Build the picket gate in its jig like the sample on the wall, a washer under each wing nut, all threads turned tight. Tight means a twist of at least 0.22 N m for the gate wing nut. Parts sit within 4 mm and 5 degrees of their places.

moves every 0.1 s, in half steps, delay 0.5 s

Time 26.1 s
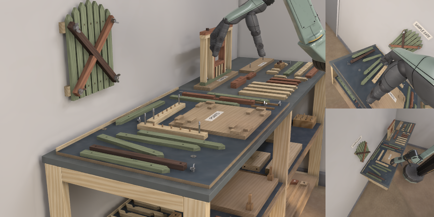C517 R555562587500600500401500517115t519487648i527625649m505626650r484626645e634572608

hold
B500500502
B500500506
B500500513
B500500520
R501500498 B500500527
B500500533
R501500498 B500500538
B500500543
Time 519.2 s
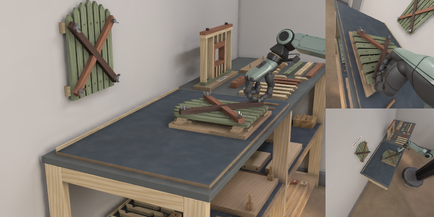C517 R591628678501600499401501486006t521538629i524574631m508552590r487548580e676568625

Rt502506497i500495497m500499496r500500496
R500500502502508500500t502506498i500495498
R502498501502530500500t502505498m500500496r500500496
R502498501500548500500m500500496r500500497
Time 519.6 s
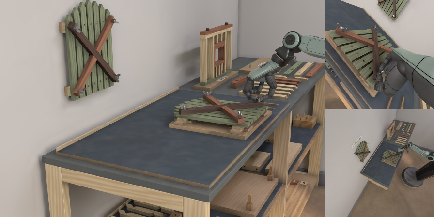C517 R591628678500600500402500518006t521538629i524575631m508552590r487548580e683570617

R502498501500554500500m500500496r500500497
R504498501500554500500i500496498m500500496r500501497
R504500499500552500500t502503499i500497499m500500496r500501497
R504500499500552500500i500498499m500501497
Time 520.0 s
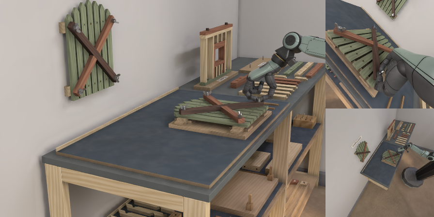C517 R591628678500600500403500523005t521539628i524574630m508552586r487548576e683570616

R504500499500552500500m500501499r500501499
R504500501502550500500t503502499m500501502r500501501
R502498501502534500500m500500503r500500502
Rm500500503r500500503
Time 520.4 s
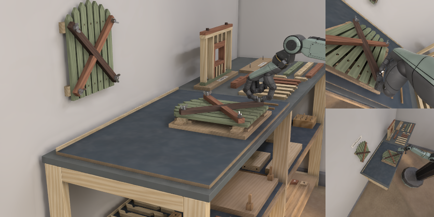C517 R591628677500600500419500559005t520538629i524574631m508552581r487549572e687571612

Rt503503499
Rt504504499
R502498501500504498500m500500499r500500499
R504498501498524499500
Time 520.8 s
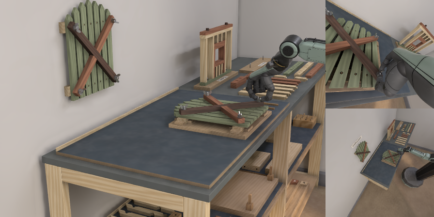C517 R592628677499600501445499584006t519538629i524574631m508553580r487550571e687571611

R504500501498548500500
R504500499500560500500
R504498499500566498500
R504498499500560498500
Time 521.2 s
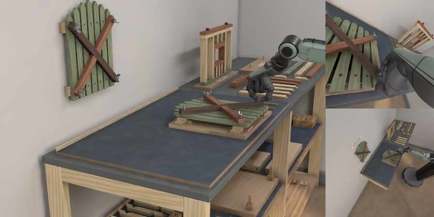C517 R592628677500600501447499585007t519538629i524574631m508553582r487550574e687571611

R504498499500534498500
hold
hold
R504498501500476500500
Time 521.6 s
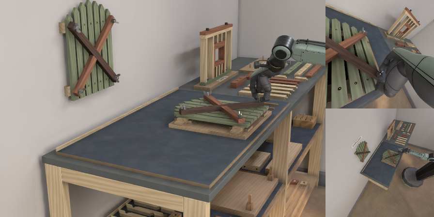C517 R592628677499600500479500598007t518538629i524574631m508553581r487550572e683571612

R504498501500450498500t506503499i500499499m500500501r500500501
R502498501500440500500t505500500i500501500m500500505r500499504
R500492502498440500500t502497500i499503500m500500507r500499506
R499482502498442500500i500504500m500500507r500499506
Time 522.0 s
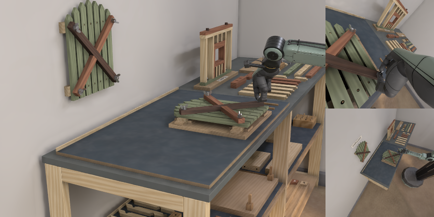C517 R592628677500600500500500600007t517537629i524574631m508553581r487550572e677570614

R499476502500450502500i500503500
R498470500500466502500t500499500i500501500
R500474498500482500500
R500486500
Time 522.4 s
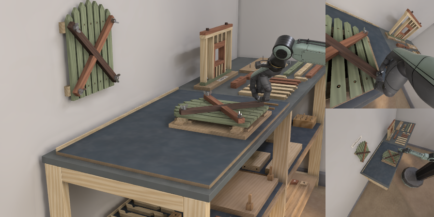C517 R592627677500600500465500593006t522538629i524574630m508553584r487549575e683571612

hold
hold
R501484498t500499500i500501500
R505464497500496500500t500495500i499505500
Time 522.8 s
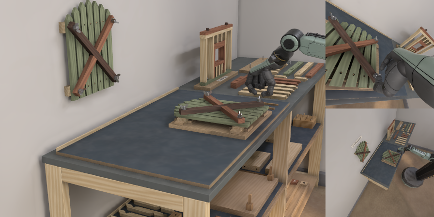C517 R592622678500600500437500578011t522535629i524577631m508553589r487548580e687571611

R516450490500486500500t500492501i499508500
R525442484500474500500t500491500i499510500
R528440481500470500500t499489505i498511504
R528444481498472500500t495488510i497511510
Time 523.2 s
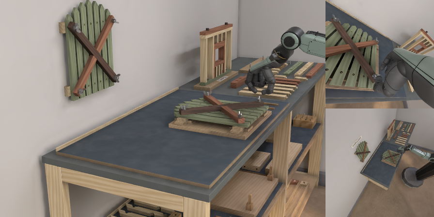C517 R592621678500600500436500577011t522535629i523578631m508553590r487548580e687571611

R521456484498480500500t496488515i498509514
R514470490498488499500t499491514i499508514
R507486494t503495509
Ri500503504
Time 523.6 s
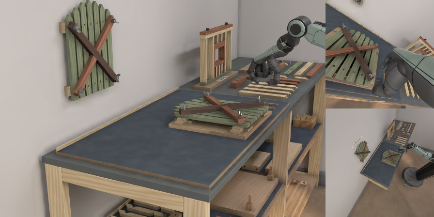C517 R596609675500600501426499567024t522527629i522587631m508553590r487549580e689571610

hold
Rt500499501
hold
Rt498499501
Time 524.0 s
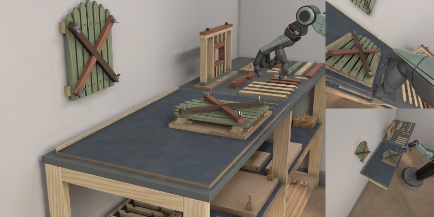C517 R600600672500600500418500557045t519513646i520600647m508553590r487549580e692571608

hold
Rt499500500
hold
hold
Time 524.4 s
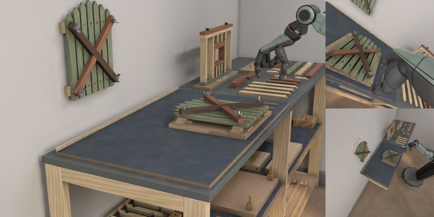C517 R600600672500600500418500557046t521512648i520602649m508553590r487549580e691571608

hold
hold
hold
hold
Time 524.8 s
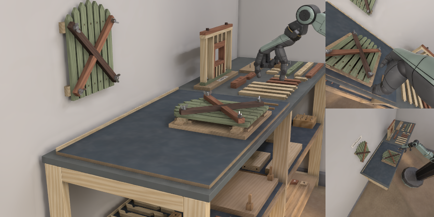C517 R600600672500600500418500557047t520511649i520602649m508553590r487549580e691571608

hold
hold
hold
hold
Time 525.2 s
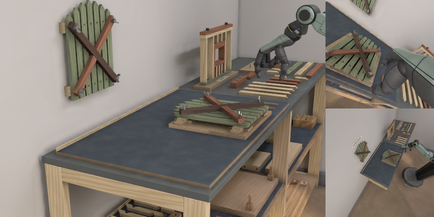C517 R600600672500600500418500557047t520511649i520602649m508553590r487549580e691571608

done
